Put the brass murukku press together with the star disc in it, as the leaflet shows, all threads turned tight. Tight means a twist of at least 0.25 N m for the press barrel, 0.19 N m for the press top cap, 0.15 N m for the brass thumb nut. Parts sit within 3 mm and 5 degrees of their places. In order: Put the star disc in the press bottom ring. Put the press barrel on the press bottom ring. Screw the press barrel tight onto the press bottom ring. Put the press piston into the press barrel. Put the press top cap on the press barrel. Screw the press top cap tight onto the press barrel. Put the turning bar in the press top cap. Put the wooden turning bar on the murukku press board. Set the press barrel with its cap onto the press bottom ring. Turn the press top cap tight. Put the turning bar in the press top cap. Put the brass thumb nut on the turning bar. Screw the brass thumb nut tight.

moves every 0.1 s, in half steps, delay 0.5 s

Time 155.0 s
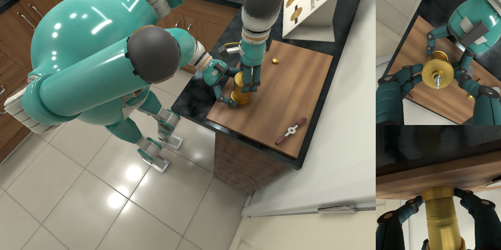C562 R530638349571554455558491581065t500462645i512537649m488552647e480558318 L532616348500600500490500600060t500538645i512462647m488462647e541566422

L498500499500398500500
L500498500497398501500
L501500498497398501500
L500500500500396500500e495486502
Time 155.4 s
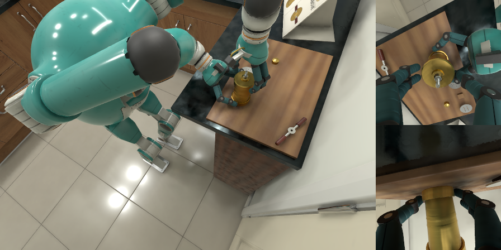C562 R530638349571554455558491581065t500462645i512537649m488552647e480558317 L532616348500600500430500571072t500545645i512455647m488456647e540564422

L498500499500398500500
L501500498500396500500
L501500498500396500500e494484498
L500500500498398499500
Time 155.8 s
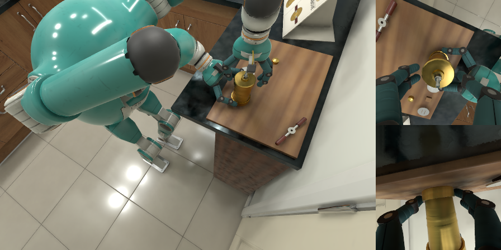C562 R530638349571554455558491581065t500462645i512537649m488552647e480558317 L532616348500600500401500512072t500545645i512456647m488456647e540562423

L500500500498398499500
L500500500499396502500e495488502
L500500500499396502500
L500500500500398500500
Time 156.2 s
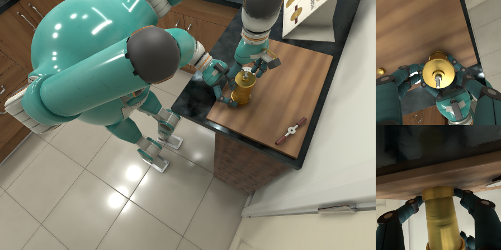C562 R530638349571554455558491581065t500462645i512537649m488552647e480558317 L532616348500600501427500431072t500545645i512456647m488456647e538558422

L500500500500398500500e494484500
L500500500500398500500
L500500500500398500500
L500500500500396500500e491482501
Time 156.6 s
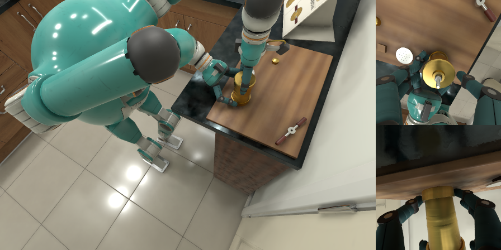C562 R530638349571554455558491581065t500463645i512537649m488552647e480558317 L532616348500600500495500400072t500545645i512456647m488456647e537555423

L500500500498398499500
L500500500498398499500
L502500501499398502500
L500500500499396502500e492484499
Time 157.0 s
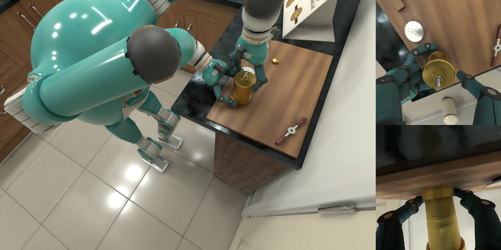C562 R530638349571554455558491581065t500462645i512537649m488552647e480558317 L532616348500600500566500425072t500545645i512456647m488456647e536553423

L500500500500396500500
L500498500500396500500
L500500500500404500500e490482499
L500500500500440500500
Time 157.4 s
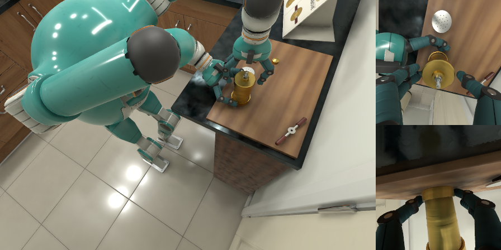C562 R530638349571554455558491581065t500462645i512537649m488552647e480558317 L532616348500600500600500492072t500545645i512456647m488456647e535550423

hold
L500500500
hold
Lt500495500i500504500m500504500
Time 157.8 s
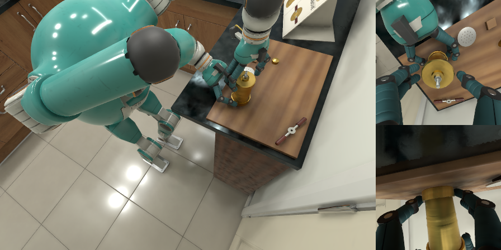C562 R530638349571554455558491581065t500462645i512537649m488552647e480558317 L532616348500600500578500562072t500545645i512456647m488456647e532546422

L500500500500504500500t500488500i500512500m500512500
L500500500500506500500t500488500i500512500m500512500
L500500500500508500500t500489500i500512500m500512500
L500500500500514500500t500495499i500503499m500503499
L502502501500548500500t500482496i500511498m500512498
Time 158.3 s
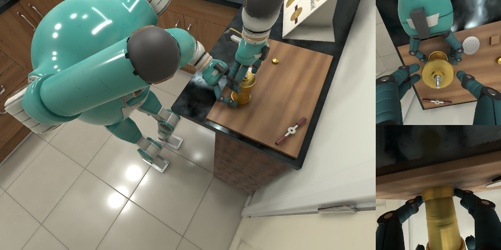C562 R530638349571554455558491581065t500462645i512537649m488552647e480558317 L532616348500600500572500569072t500545645i512456647m488456647e532545422

L502504501500586500500t500471491i500520495m500520495
L501504498500602500500t500469491i500523495m500523495
L501504498500604500500t500469490i500525494m500526494e507514498
L500504500500606500500t500469490
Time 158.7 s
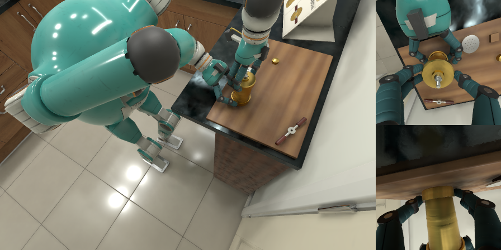C562 R530638349571554455558491581065t500462645i512537649m488552647e480558317 L532615348500600500577500564057t500538646i512463647m488463647e532546422

L500506500501608498500
L500508500501606498500
L500508500503606499500e507512498
L500508500503606499500e506510496
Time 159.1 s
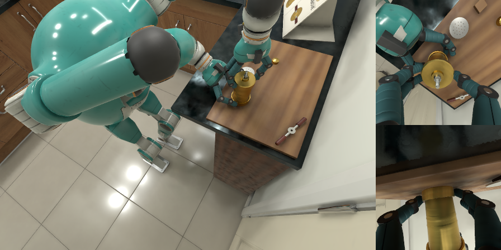C562 R530638349571554455558491581065t500462645i512537649m488552647e480558317 L532616348500600500600500500055t500536645i512464646m488464646e534549423

L499508502501604498500e506514500
L499508502500606500500e508518503
L499508502502606501500e506514500
L499508502503606499500e506514500
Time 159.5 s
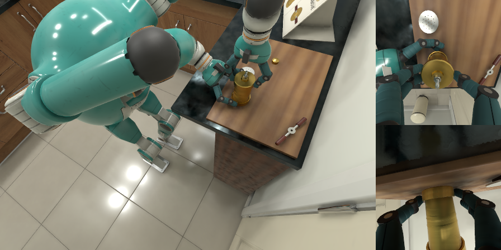C562 R530638349571554455558491581065t500463645i512537649m488552647e480558317 L532616348500600500570500429055t500536645i512464646m488464646e536553423

L501508503501606498500e506516500
L501508503500606500500e506516500
L501508503502606501500e508518503
L501508503502606501500e506516500
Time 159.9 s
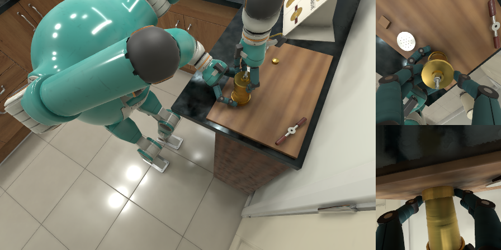C562 R530638349571554455558491581065t500463645i512537649m488552647e480558317 L532616348500600500499500400055t500536645i512464646m488464646e537555423

L503508503501606498500e505514504
L503508503501606498500e505514504
L504508501503606499500e505514498
L504508501502606501500e505514498
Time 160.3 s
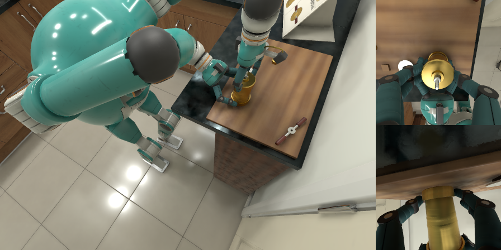C562 R530638349571554455558491581065t500463645i512537649m488552647e480558317 L532616348500600500428500430055t500536645i512464646m488464646e538558423

L504508501502602501500
L504508501501586498500
L502508501501568498500
L504508501500560500500
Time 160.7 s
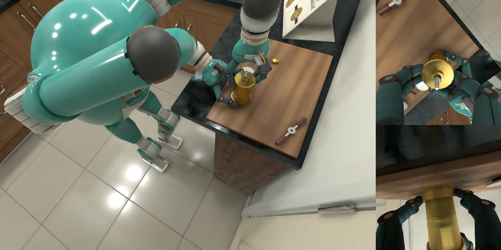C562 R530638349571554455558491581065t500463645i512537649m488552647e480558317 L531616348500600500400500502055t500536645i512464646m488464646e539561423

L504508499500560500500
L503508499501560498500e501502498
L503508499503554499500
R501500498 L500508500502536501500
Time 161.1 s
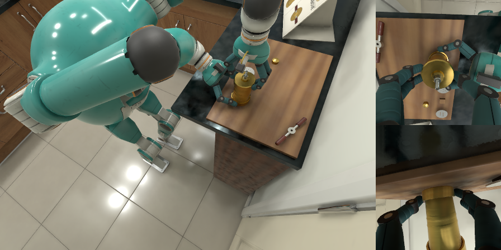C562 R530638349571554455558491581065t500463645i512537649m488552647e480558318 L531616348500600500421500561055t500536645i512464646m488464646e540563423

hold
hold
R503498499t500498501i500487498
R500496500t500499500i500496500
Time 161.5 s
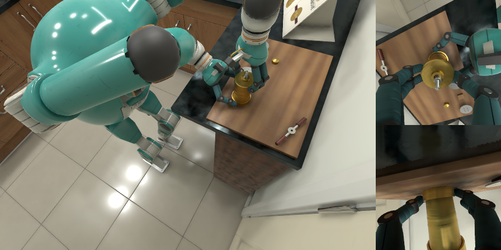C562 R530638349571554455559491580064t500464645i512537649m488552647e480558318 L532616348501600500452500588055t500536645i512464646m488464646e541564422

R498496499i500501500m500501500
R496494501t500500499i500503500m500503500
R486488510t500498500i500504500m500504500
R472478520t500496500i500504500m500505500
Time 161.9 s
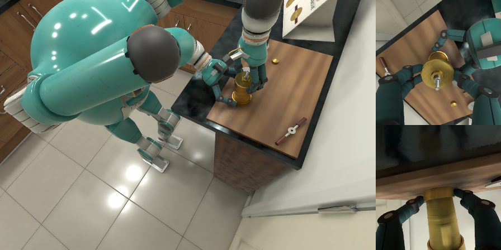C562 R530638349571554455559491580064t500463645i512536649m488552647e480558318 L532616348500600500457501590055t500535645i512463646m488464646e541565423

R453466530t500486501i500515499m500511500
R442454539t500487501i500513498m500507500e482464528
R436450543t500490500i500509498m500502500
R439452542m500496500
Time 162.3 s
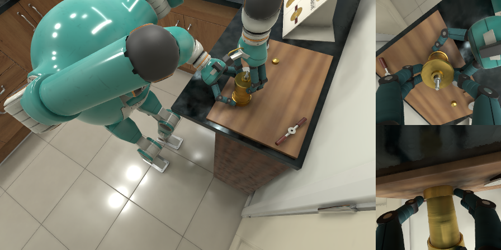C562 R528636350571554455558491581068t500462645i512539649m488554647e480557318 L532616348500600500458501591055t500535645i512464646m488464646e541565423

R453466530t500498500m500494500
R475482517m500494499
Rm500493500
hold
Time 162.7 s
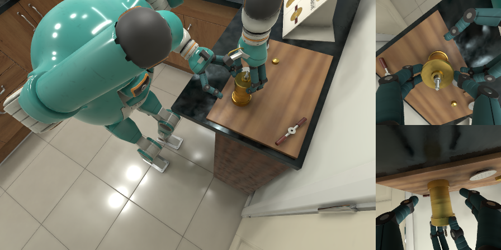C562 R516627358571554455558491581091t500449646i512552647m488562647e477551323 L532616348500600499458501591055t500535645i512463646m488464646e541565423

hold
R500500500m500499500
Lt500474493i500520496m500520496
Lt500479497i500514499m500514499
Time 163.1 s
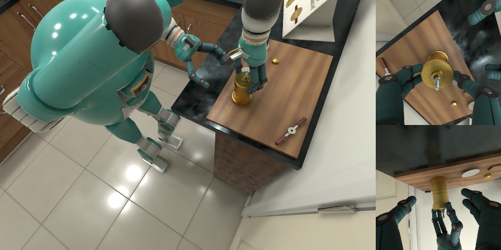C562 R510622362571554455558491581090t500447646i512552647m488554646e475548326 L532616348500600499458501591055t500535645i512463646m488464646e541565423

Lt500499505i500499504m500499504
Lt500524505i500479504m500479504
Lt500537500i500470500m500470500
Li500468497m500468497
Lt500520495i500480496
hold
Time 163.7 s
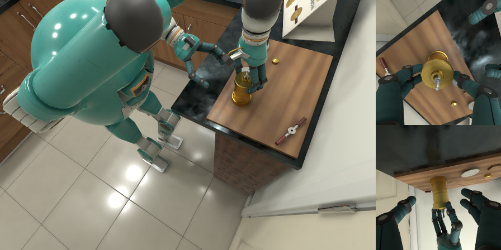C562 R509622362571554455558491581088t500447646i512552647m488552647e475548326 L532616348500600500458501591056t500535646i512462647m488462648e541565423

Lt500502499
Lt500501500
Lt500502500
L500498500t500496500i500504500m500504500
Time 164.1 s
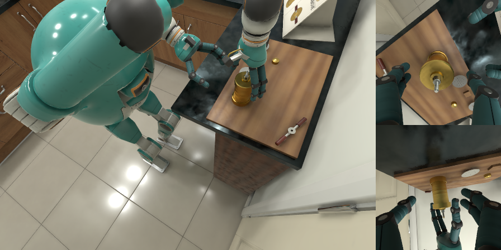C562 R510622362571554455558491581088t500447646i512552647m488552647e475548326 L532617348500600500458500591125t500571647i512429648m488429648e541565423

R501500496502496505500 L500486500t500488500i500512500m500512500
R501498490507492511500 L500472500
R502496482509486518500 L501456498t500491499i500511499m500509499
R502496477511480523500 L501450498t500493499i500511499m500509499
R503496473512476525500 L500460500500494500500t500494500i500511500m500510500
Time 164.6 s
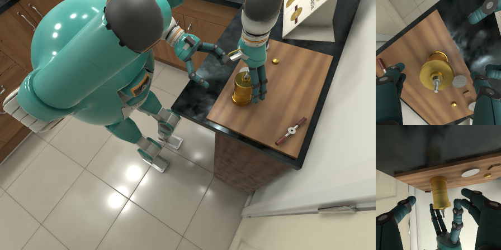C562 R510622362571554455558491581088t500447646i512552647m488552647e475548326 L532617348500600500458500591126t500575646i512427647m488426647e541565423

R504496470510472527500 L500478500500486500500t500495500i500512500m500511500
R504496470509468524500 L501482498500478500500t500494500i500513496m500511500
R504494470505466521500e477500407 L501482498500470500500t500493500i500512493m500511497
R504494470503464516500e473502414 L503482499500464500500t500492500i500513487m500511492
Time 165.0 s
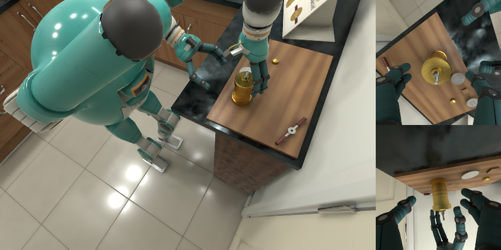C562 R510622360569563463553492585088t500447646i512552647m488552647e475546314 L532610348500600500458500591104t500561646i512441647m488440647e540562422

R502494471502464513500e471506420 L507484498500462500500t500491499i500512488m500512486
R502494471501464509500 L510488495500462500500t500491495i500511491m500511486
R502492471501462503500 L511492493500462500500t500491492i500503496m500510491e495486496
R502492471498460499500 L511496493500462500500t500491489i500502499m500503497
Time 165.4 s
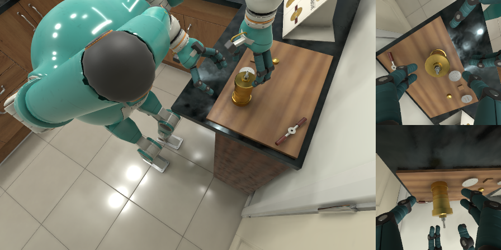C562 R511621354561577483534494594088t500447646i512552647m488552647e472547292 L532605348500600500447500585082t500554646i512456645m488453647e539560421

R502492471499462497500 L511498493500462500500t500488488i500502499m500504499
R504492470500462494500 L513502492500462500500t500490492i500503500m500503500
R505494468501462492500 L516504491500462500500t500493497i500501500m500501500
R505492466501464490500 L516506491500462500500t500501504i500504499m500504499
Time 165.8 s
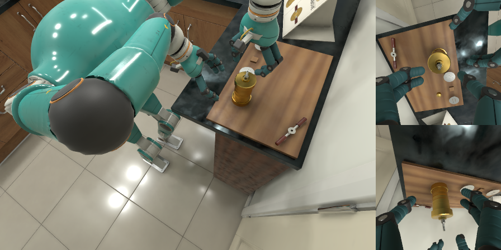C562 R511620348557582500508495600088t500447646i512552647m488552647e465549275 L534602347500600500425500566056t500543643i512471631m488468632e538557421

R505492466502464488500 L516508491500462500500t500506503i500501500m500501500
R508492465502464488500e442520446 L517510489500462500500t500498498
R508494465505466487500e442520452 L518512489498464499500t500488493i500504498m500504498
R508494465505466485500 L520514490498464499500t500499497i500499500m500499500
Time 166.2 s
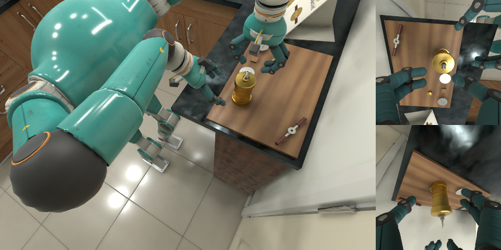C562 R511618343557581514482495598088t500447646i512552647m488552647e459551265 L536601346500600500411500546041t500531631i512473631m488472631e538557420

R508494465507464486500 L521516488500462500500t500500499i500499500m500500501e499496491
R511494463509464486500 L519518488500462500500t500503501m500498501
R513492462509466486500 L519516488500462500500i500499501
R513494462510466484500e467564467 L519518488500462500500t500499500
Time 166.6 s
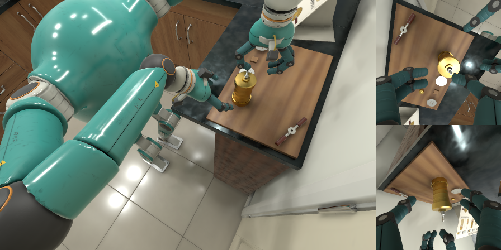C562 R513616335557575534453496588088t500447646i512552647m488552647e444557249 L540603343500600500401500515039t500531631i512475630m488474631e538557417

R513494462512466485500e478582471 L518518485500462500500
R511496462513466488500 L517520482500462500500
R511492463513464488500 L515518482500462500500
R511494468515466488500 L514518484500462500500
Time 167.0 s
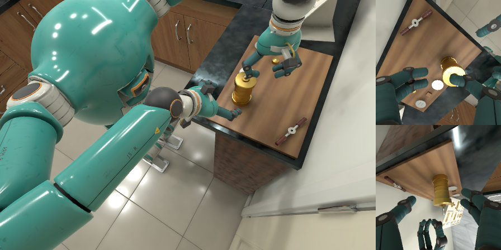C562 R515615328553567553432497573088t500447646i512552647m488552647e434564241 L544607341500600500401500487036t500528629i512475630m488474631e539557415

R510494472514470490500 L514518484498462499500
R508496477511476493500 L512518483498464499500
R505496485506484494500 L510518482500464500500
R503498492503492497500 L510518482500462500500
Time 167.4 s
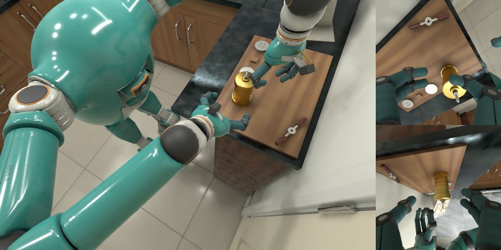C562 R518613320544556570416498554088t500447646i512552647m488552647e430580236 L548611337500600500409500459036t500527629i512474631m488474631e539559411

L509518480500462500500
L509516480500462500500
L507518479500462500500e496500480
L507518479501462498500
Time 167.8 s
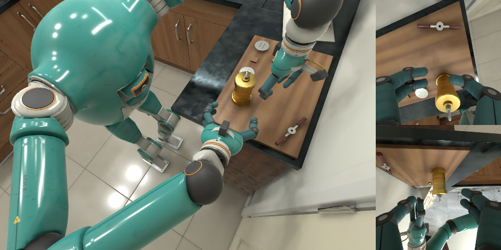C562 R519611315531546583406500535088t500447646i512552647m488552647e432590237 L551615334500600500424500435036t500527629i512474631m488474631e539560407

L507518479499462497500
L507518479498462499500
L507518479500464500500
L505518479500462500500
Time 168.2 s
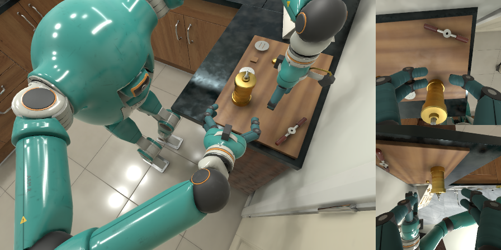C562 R520611314530545584406500533088t500447646i512552647m488552647e433591237 L553619330499600500446500416036t500527629i512474631m488474631e539561403

L503518478500462500500
L503518478500462500500
L504518476500462500500
L506518477498462499500
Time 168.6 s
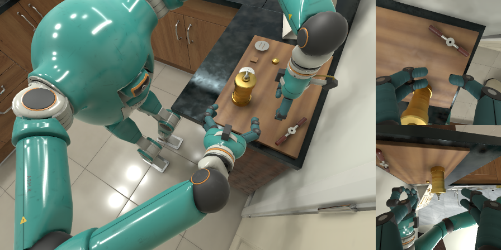C562 R520611314530545584406500533088t500447646i512552647m488552647e433591237 L554622326500600500469500405036t500527629i512474631m488474631e539562399

L503518478498462499500
L503518478500462500500
L502516475500464500500
L502518475500464500500e490504473
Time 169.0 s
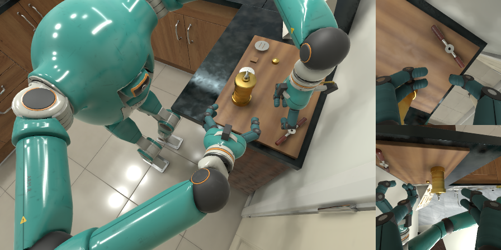C562 R520611314530545584406500533088t500447646i512552647m488552647e433590237 L556626320500600501501501400036t500527629i512474631m488474631e538564392

L502518477500462500500
L502516477498464499500
L501516479500468500500
L503512484500476500500
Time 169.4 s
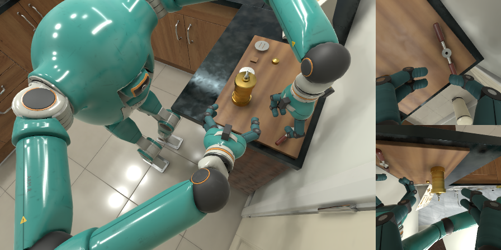C562 R520611314530545584406500533088t500447646i512552647m488552647e433590237 L557630315500600500529500404036t500527629i512474631m488474631e537567387

L501508490500484500500
hold
hold
L500500500
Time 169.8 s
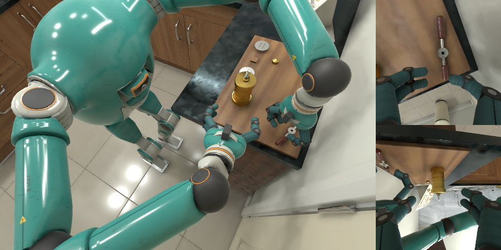C562 R520611314530545584406500533088t500447646i512552647m488552647e433590237 L557634310500600500554500416036t500527629i512474631m488474631e535568381

hold
L501502498t500496500i500504500m500504500
L499516496t500498499i500502499m500502499
L501532492t500492497i500507497m500506497
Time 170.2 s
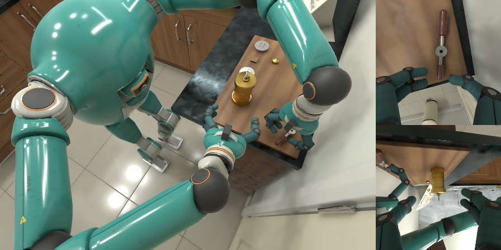C562 R520611314530545584406500533088t500447646i512552647m488552647e433590237 L557635308499600500562500421036t500527629i512474631m488474631e534569379

L502538494t500501500i500501500m500501500
L501530498t500495498i500506498m500505498
L500518500t500501502i500500502m500501502
Lt500497500i500503500m500503500
Lt500492497i500507498m500507498
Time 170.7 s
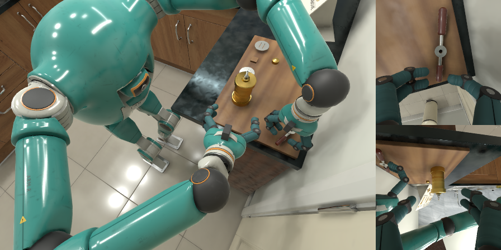C562 R520611314530545584406500533088t500447646i512552647m488552647e433590237 L557639307500600500562500421029t500524628i512477630m488477630e534571378

Lt500501501i500498501m500499501
Lt500499502i500502502m500502502
Lt500499503i500503502m500503502
hold
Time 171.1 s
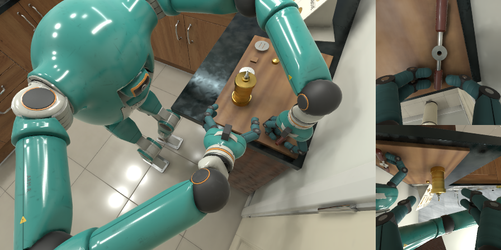C562 R520611314530545584406500533088t500447646i512552647m488552647e433590237 L557643307499600500562500421024t500521628i512481629m488480629e535573378

Lt500496500i500505500m500505500
Lt500495500i500505500m500505500
Li500505500m500505500
Lt500501500i500501500m500501500
